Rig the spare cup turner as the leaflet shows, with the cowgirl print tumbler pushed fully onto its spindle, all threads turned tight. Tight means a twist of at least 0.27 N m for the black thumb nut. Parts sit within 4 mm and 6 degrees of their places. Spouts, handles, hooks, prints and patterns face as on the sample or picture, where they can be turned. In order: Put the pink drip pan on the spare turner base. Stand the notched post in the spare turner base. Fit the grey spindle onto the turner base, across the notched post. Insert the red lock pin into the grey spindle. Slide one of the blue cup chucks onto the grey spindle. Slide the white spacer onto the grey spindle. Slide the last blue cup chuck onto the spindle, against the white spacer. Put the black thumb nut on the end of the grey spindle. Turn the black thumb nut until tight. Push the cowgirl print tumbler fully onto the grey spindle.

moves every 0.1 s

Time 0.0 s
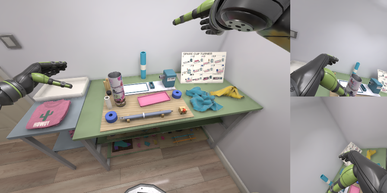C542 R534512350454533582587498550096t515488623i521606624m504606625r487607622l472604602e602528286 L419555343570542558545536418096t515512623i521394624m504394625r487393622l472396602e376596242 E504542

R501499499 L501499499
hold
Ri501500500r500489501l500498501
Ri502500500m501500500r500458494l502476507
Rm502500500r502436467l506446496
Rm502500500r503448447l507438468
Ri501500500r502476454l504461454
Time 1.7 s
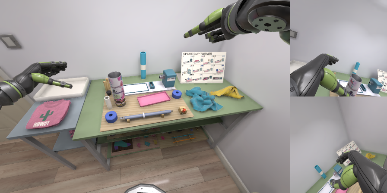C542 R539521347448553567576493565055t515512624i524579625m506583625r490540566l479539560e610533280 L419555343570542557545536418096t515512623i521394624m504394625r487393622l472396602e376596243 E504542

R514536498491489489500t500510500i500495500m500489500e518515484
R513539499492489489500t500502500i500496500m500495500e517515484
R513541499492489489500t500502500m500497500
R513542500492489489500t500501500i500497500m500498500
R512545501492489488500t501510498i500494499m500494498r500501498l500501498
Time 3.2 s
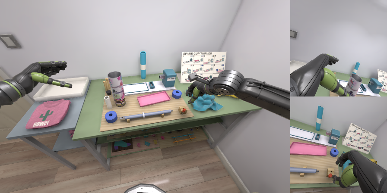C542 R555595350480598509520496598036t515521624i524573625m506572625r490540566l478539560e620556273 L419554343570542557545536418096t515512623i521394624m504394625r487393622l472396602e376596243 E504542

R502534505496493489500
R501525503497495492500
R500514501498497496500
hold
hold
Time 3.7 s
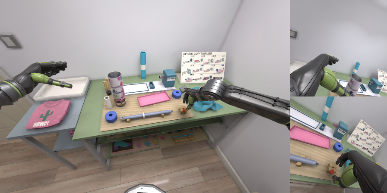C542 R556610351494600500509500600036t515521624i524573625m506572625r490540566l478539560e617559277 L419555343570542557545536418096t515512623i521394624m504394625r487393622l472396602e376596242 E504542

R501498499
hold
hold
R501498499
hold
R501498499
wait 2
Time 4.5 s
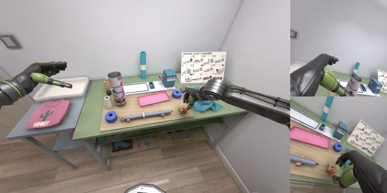C542 R557610351494600501510500600036t515521624i524573625m506572625r490540566l478539560e617559277 L419555343570542557545536418096t515512623i521394624m504394625r487393622l472396602e376596242 E504542

R500506500500500499500
R500513500
R499519500
R499521501501499500500
R499520501
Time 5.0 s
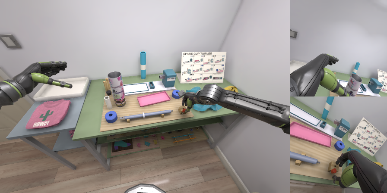C542 R556617352495600501509500600036t515521624i524573625m506572625r490540566l478539560e616562277 L419555343570542557545536418096t515512623i521394624m504394625r487393622l472396602e376596242 E504542

R499516500
R500508499
hold
R501499500
hold
Rt500507500i500495500m500495500
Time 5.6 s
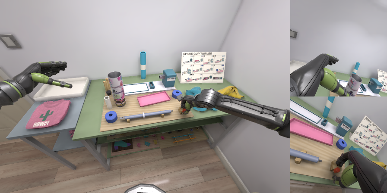C542 R556622352495600501509499600036t515521624i524572625m506572625r490540566l478539560e616564277 L419555343570542557545536418096t515512623i521394624m504394625r487393622l472396602e376596242 E504542

Rt500513500i500489500m500489500
R500500499i500488500m500488500
Rt501504499i500498499m500498499
R500498499t502517495i499492498m500493497r500500498l501500498
R501493499t500504498i500497499m500498499r500499500l501500500
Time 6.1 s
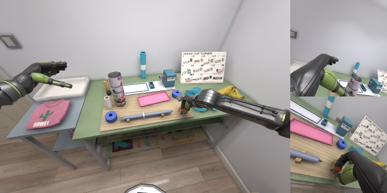C542 R556621352495600501509499600010t516536623i523562625m506562624r490540565l479539559e616564277 L419555343570542557545536418096t515512623i521394624m504394625r487393622l472396602e376596242 E504542

R501486499t501517494i499490497m500490497r500500498l501500498
R500478499t503529486i497483494m499484493r500500497l500500497e501486501
R500473499t505534482i497482493m499482492e501484501
R500473499t504532483m499484492r500500497e501489500
R500479499t504529486i497484494m500485493r500500497l501501498
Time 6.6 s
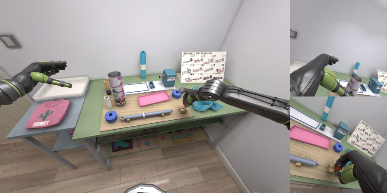C542 R556609352495600502509499600005t516539622i524558624m504560624r490540562l479539556e616558277 L419554343570542557545536418096t515512623i521394624m504394625r487393622l472396602e376596243 E504542

R501488500t502524489i497486495m501486493l501501498
Rt501520491i497488495m502488494r500500497l501501498
Rt500516493i498490496m501489495r500501497l500500498
R500499499t500513495i498491497m500490496l500500498
Rt499511496i498493497m500491496l500500498
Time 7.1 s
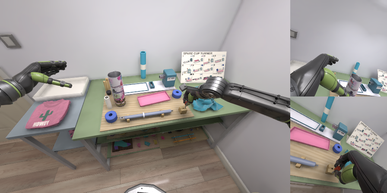C542 R556608352495600501509499600006t517538622i524559625m505561625r490541558l479540552e616557277 L419554343570542557545536418096t515512623i521394624m504394625r487393622l472396602e376596243 E504542

Rt499510497m501492497r500501499l500501498
Ri498494498
R500499499r499501499
Rt500513495r499501499
Rt500512495
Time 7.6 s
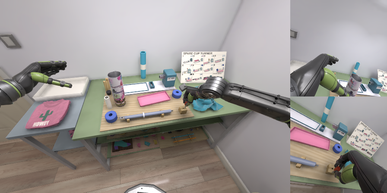C542 R556607352495600501509499600008t516537623i524559625m506560625r490542556l478541551e616557277 L419554343570542557545536418096t515512623i521394624m504394625r487393622l472396602e376596243 E504542

hold
hold
R500498499e499498501 L501497499e501497499
R500493499e499493501 L501492499e501492499
R500485500t500514495i498493497m500491496r500501499e499485501 L501485499e501486499
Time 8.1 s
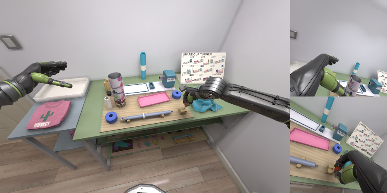C542 R556608352495600501509499600008t516537623i524559625m506560625r490542556l478541551e616558278 L419555343570542557545536418096t515512623i521394624m504394625r487393622l472396602e376596242 E504542

R501479499e500480501 L500479499e500480500
R501473499e500477500 L500473499e498475502
R501474499e500478501 L501473499e498476502
R500475499e499478501 L501475499e499477502
R500478499t500515494m499490495e499479501 L501478499e500480500
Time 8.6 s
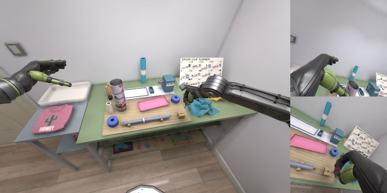C542 R556606352495600501509499600008t516537623i524559624m506560625r490543556l478541551e616558277 L419553343570542557545536418096t515512623i521394624m504394625r487393622l472396602e375596243 E504542

R500479499t501516494i498492497e500479501 L500479499e501480499
R501477499e500478500 L500477499e500478500
R501479499e500479500 L501478498e500480500
R501481499t501517493e500481500 L501480498e501481499
R501479499e499480501 L501480499e501480499
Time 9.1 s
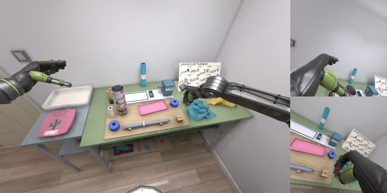C542 R556607352495600501509499600007t516537623i524559624m505560624r490543556l478541551e616559277 L419553343570542557545536418096t515512623i521394624m504394625r487393622l472396602e376596243 E504542

R501480499e499479501 L500481499e501481498
R500487499e499484501 L500487499e502486498
R500494499 L501493498
hold
R501499498t500516494m501490495
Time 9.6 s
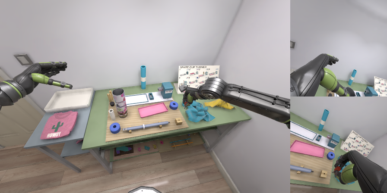C542 R555608352495600501509499600007t516537623i524559624m505560624r490543556l478541551e616558277 L419555342570542557545536418096t515512623i521394624m504394625r487393622l472396602e376596242 E504542

hold
hold
hold
B506496503
Rt500515494 B515488509
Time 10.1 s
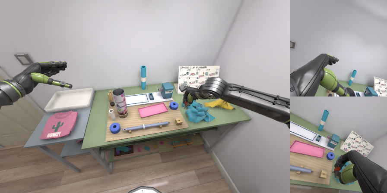C542 R556607353495600502509499600007t516537623i524559624m506560624r490543556l478541551e617558277 L419554343571541558546536419096t515512623i521394624m504394625r487393622l472396602e377596243 E504542

L502499502 B526480515
B536474520
B544468524
R502502503499500500500 B549464527
B551463528
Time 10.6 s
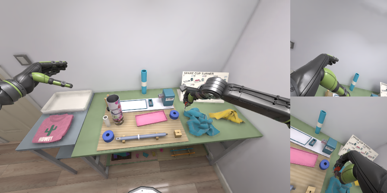C542 R556608352495600501509499600007t516537623i524559624m506560624r490543556l478541551e616558277 L420554343570542557545536418096t515512623i521394624m504394625r487393622l472396602e376596243 E504542

B550464528
B546467526
B541471523
B532476519
B523482513
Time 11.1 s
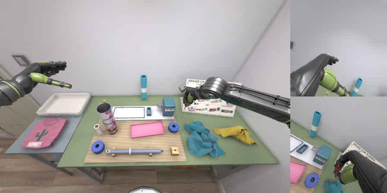C543 R555609351495600500509500600007t516537623i524559624m506560624r490543556l478541551e615557274 L419555342570542557545536418096t515512623i521394624m504394625r487393622l472396602e374596240 E504542

B512491507
hold
hold
hold
hold
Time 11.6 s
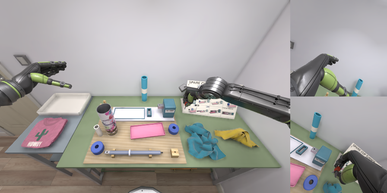C542 R556607352496600501509499600007t516537623i524559624m506560624r490543556l478541551e617558278 L419554342571541558545536418096t515512623i521394624m504394625r487393622l472396602e377596243 E504542

hold
hold
R501499499
hold
hold
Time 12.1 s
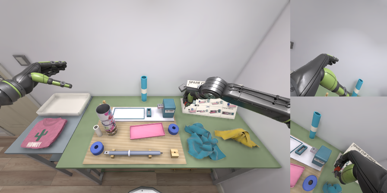C542 R556608352495600501509500600007t516537623i524559624m506560624r490543556l478541551e616558277 L419554343570542557545536418096t515512623i521394624m504394625r487393622l472396602e376596242 E504542

hold
E504508
E516530
E531557
E539573
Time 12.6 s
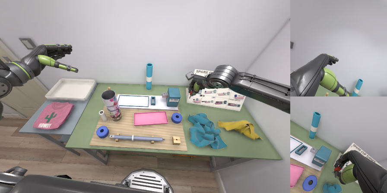C551 R565605349495600501517500599007t516537623i524559624m506560624r490543556l478541551e619555270 L428552350575542552539536415096t515512623i521394624m504394625r487393622l472396602e377593253 E508550

E536567
E523544
hold
hold
hold
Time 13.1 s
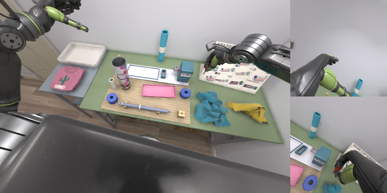C562 R577602344496600502527500596007t516537623i524559624m506560624r490543556l478541551e623551260 L441548359580542544530536412096t515512623i521394624m504394625r487393622l472396602e380590268 E514562

hold
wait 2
L504506501500500502500
L509515503501501505500
L518526505501502508500
L526534506501504511500
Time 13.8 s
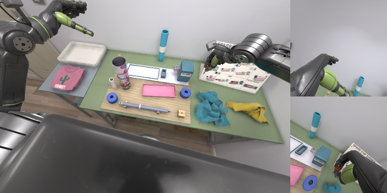C562 R577602344496600502527500596007t516537623i524559624m506560624r490543556l478541551e623551260 L445555361577547543526538411096t515512623i521394624m504394625r487393622l472396602e381590268 E514562

L534537505501505512500
L538536504500506512500
L541535502500507512500
L542534501500507511500
L544533499499507510500
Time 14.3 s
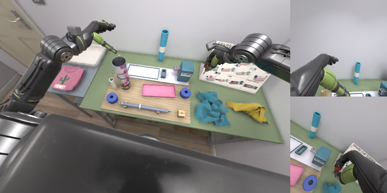C562 R577602344496600502527500596007t516537623i524559624m506560624r490543556l478541551e623551260 L465576364569563535507543410096t515512623i521394624m504394625r487393622l472396602e384592276 E514562

L544532498498507510500
L545531497497507510500
L545531496497507510500
L545532495496506509500
L545532495495504509500
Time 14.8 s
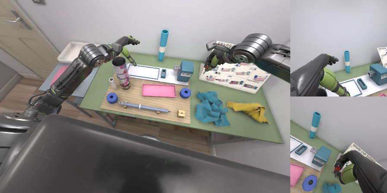C562 R577602344496600502527500596007t516537623i524559624m506560624r490543556l478541551e623551260 L489594362560576523488537408096t515512623i521394624m504394625r487393622l472396602e400601289 E514562

L544532494494503509500
L543533493493502509500
L542534492493500509500
L542534490492499510500
L541534488492498511500
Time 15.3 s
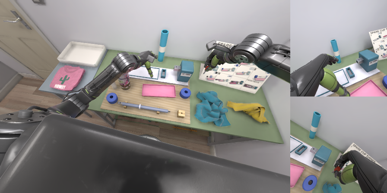C562 R577602344496600502527500596007t516537623i524559624m506560624r490543556l478541551e623551260 L510612359548587512481523405096t515512623i521394624m504394625r487393622l472396602e423609296 E514562

Rt501515495m499489495 L539535486492496511500
R499499499 L538536483492494512500
L536536481493493514500
L534534478495493515500e547502499
L529530478498493514500e542500497
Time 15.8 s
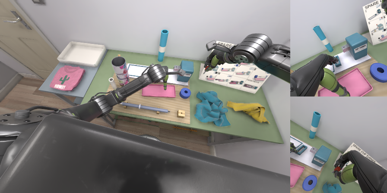C562 R576602344496600502527500596007t516537623i524559624m505560624r490543556l478541551e622551260 L530632350525597502487505401096t515512623i521394624m504394625r487393622l472396602e449613297 E514562

L521522481500494511500
L513514486501496508500
Rt500514495i498493498 L505506493
L500501497
L499499499500500500500
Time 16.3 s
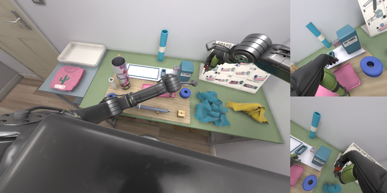C562 R576602344495600502527500596007t516537623i524559625m505560624r490543556l478541551e622551260 L537641343510599503494504400096t515512623i521394624m504394625r487393622l472396602e459613295 E514562

hold
Rt500513495m501490495
Rt500512495
Rt500512496i498494498
Rm499491496 L498499499
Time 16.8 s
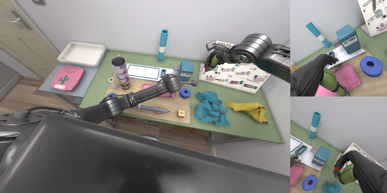C562 R576602344495600502527500596008t516536623i523558625m507560624r490543556l478541551e622551260 L538641343510599503494504400096t515512623i521394624m504394625r487393622l472396602e459613295 E514562

Rt500514495
L498499499
hold
hold
L500505500
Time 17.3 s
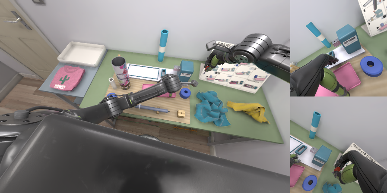C562 R576602344495600502527500596008t516536623i523559625m505559624r490543556l478541551e622551260 L537641343510599503494504400096t515512623i521394624m504394625r487393622l472396602e459613295 E514562

L500512501
L501519501
L501522501
L500520500500500500500
L499515499
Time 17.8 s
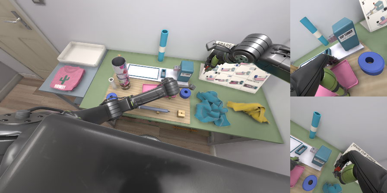C562 R576602344495600502527500596008t516536623i523559625m505559624r490543556l478541551e622551260 L538651343510599503494503400096t515512623i521394624m504394625r487393622l472396602e459615293 E514562

L499508499
hold
hold
hold
Lt500496501i500505501m500505500r500505500l500503502
hold
